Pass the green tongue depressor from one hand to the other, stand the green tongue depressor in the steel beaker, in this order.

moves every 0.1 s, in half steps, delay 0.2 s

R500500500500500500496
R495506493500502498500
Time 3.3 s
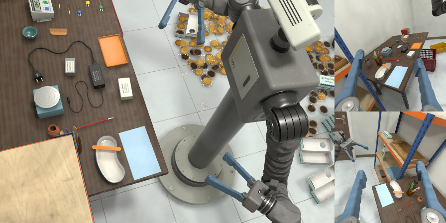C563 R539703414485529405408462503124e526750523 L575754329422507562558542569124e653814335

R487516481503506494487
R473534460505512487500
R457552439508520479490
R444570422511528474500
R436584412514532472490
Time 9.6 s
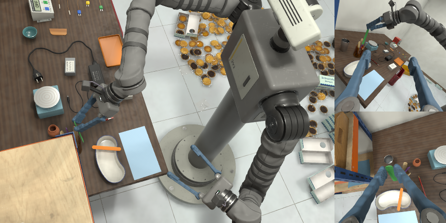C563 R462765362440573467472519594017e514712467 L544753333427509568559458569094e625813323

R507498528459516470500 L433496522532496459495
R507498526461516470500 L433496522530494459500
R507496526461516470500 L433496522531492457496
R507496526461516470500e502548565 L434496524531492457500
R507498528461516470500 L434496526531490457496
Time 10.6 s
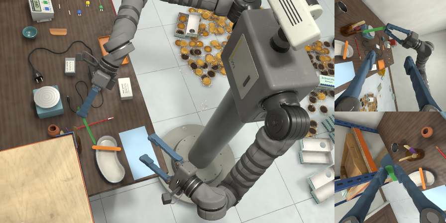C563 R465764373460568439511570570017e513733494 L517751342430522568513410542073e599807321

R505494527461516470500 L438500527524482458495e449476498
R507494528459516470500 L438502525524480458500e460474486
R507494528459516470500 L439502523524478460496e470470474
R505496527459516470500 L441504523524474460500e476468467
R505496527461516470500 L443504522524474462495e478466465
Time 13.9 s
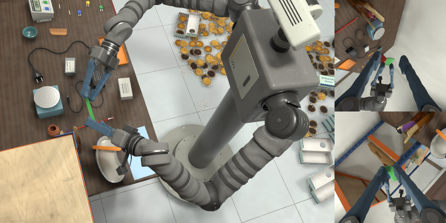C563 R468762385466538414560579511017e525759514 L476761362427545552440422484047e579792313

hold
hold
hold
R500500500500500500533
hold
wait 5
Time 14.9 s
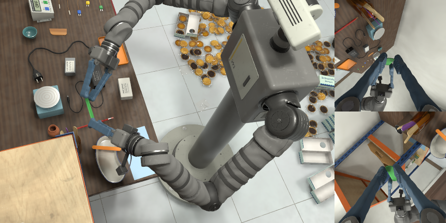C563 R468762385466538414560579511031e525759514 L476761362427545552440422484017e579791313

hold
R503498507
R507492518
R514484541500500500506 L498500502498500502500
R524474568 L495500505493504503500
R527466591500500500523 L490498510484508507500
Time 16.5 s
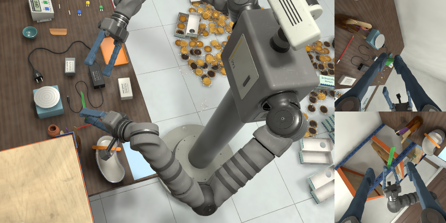C563 R474753409466538414560579511080e536753535 L467759368429554545456416532017e569775306

L472500488454516516500
L473502483453516513500e485438475
L472500476453516513500e487434473
L472500468453514513500
L470500464453514511500
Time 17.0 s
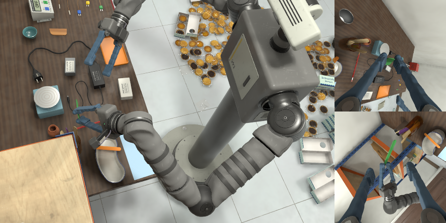C563 R474753409467538414560579511080e536753535 L462759367428560534470428563017e565764302

L472500456451514511500
L471498452451512511500
L472498444451512511500
L473496438451512509500e500444478
L474504434449512509500e505444474
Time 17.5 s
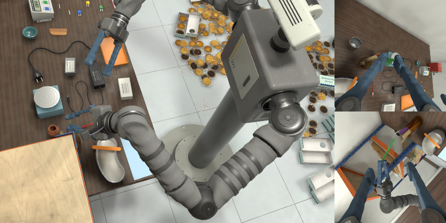C563 R474753409466538414560579511080e536753535 L456758359425563521483451585017e564754299

L474518436449512509500e506456479
L475540442451512509500
L473562452453512509500
L476572465460510508500
L482570476470510506500
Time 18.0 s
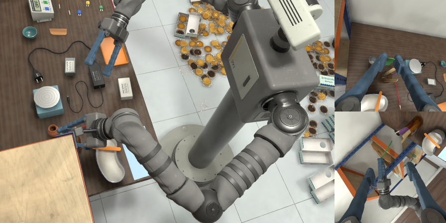C563 R474753409467538414560579511080e536753535 L450762346423563506493482598017e565747295

L489554486481506504500
L495532493489504504500
hold
hold
hold
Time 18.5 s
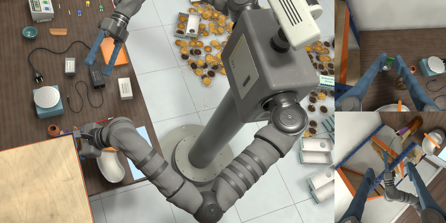C563 R474753409467538414560579511080e536753535 L447773342420560499498500600017e566751296

hold
L500514500
L498532502
L494560501
L490582500e504534511
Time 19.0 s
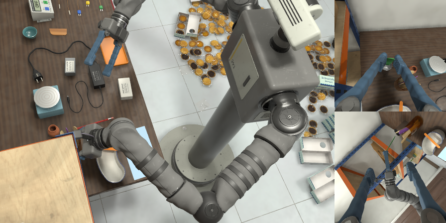C563 R474753409467538414560579511080e536753535 L447775342420560499499500600017e566752296

L486596499e502530511
L484600499e500520510
L485590501e496512509
L488576500e495506507
L490556500e495504507
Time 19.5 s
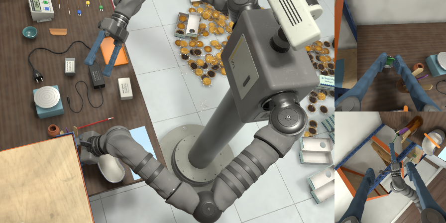C563 R474753409466538414560579511080e536753535 L445793342420560499498500600017e567757298

L492540498e495502507
L496524499
L498512500
hold
hold
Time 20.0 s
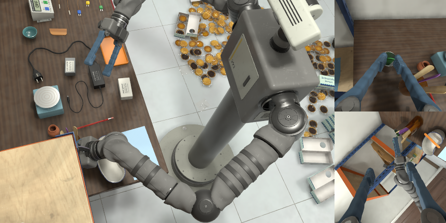C563 R474753409467538414560579511080e536753535 L443801342420560499499500600017e566758298

hold
L500500500500500500523
hold
hold
hold
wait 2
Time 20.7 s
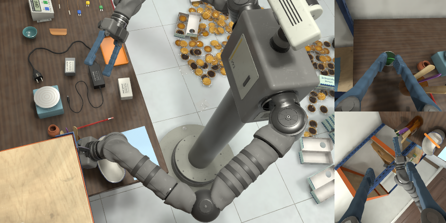C563 R474753409467538414560579511080e536753535 L443801342420560499499500600033e566758299

L502498500
L510488500
L520472500500500500506
L539446499
L555424500500500498529
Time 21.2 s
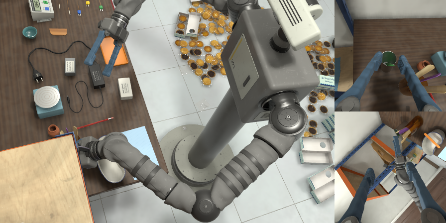C563 R474753409467538414560579511080e536753535 L444800342420560499499500600040e567758297

L565406500
L565402502500500498514e526442458
L555416502
L543436500
L527462499
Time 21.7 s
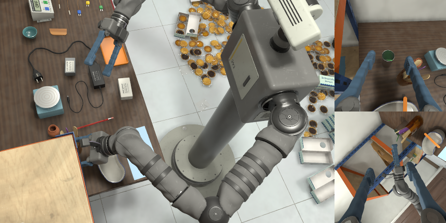C563 R474753409467538414560579511080e536753535 L455784342420560499498500600079e572749290

L512480500
hold
hold
hold
hold
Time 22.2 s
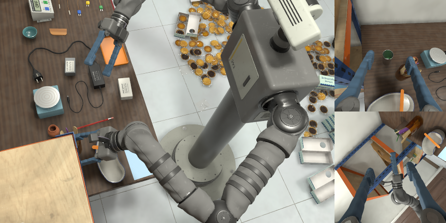C563 R474753409467538414560579511080e536753535 L459778342420560499498500600080e573746288

hold
hold
hold
hold
hold
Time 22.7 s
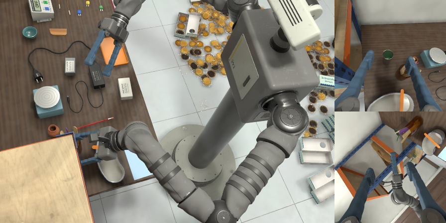C563 R474753409467538414560579511080e536753535 L459778342420561499498500600080e573746288

hold
hold
hold
hold
hold
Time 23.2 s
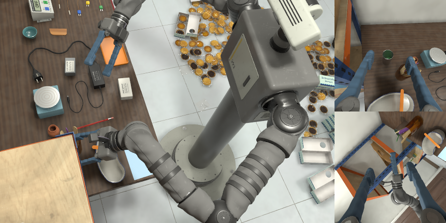C563 R474753409467538414560579511080e536753535 L459778342420561499498500600080e573746288

done
